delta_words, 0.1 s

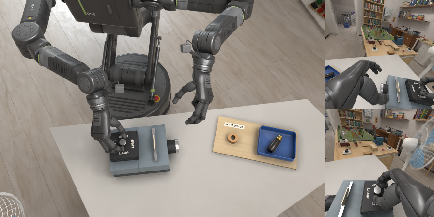R -175 920 363, 45 87 -18, -29 -4 -96, 29, tips 14 24 124, 24 67 125, 6 68 125, -10 42 59, -22 41 53. L 29 844 436, -61 71 -36, -51 0 86, 70, tips 15 -4 124, 24 -89 126, 6 -89 125, -10 -40 66, -21 -39 60. Camera 1067, -4 88 47, 100 4 0

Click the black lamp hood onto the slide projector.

R right 0 tipaway 0 open 2t500500500i500501500m500502500r500499505l501499504 L right 0 open 1t500500500i500500500m500500500r500500500l501500499
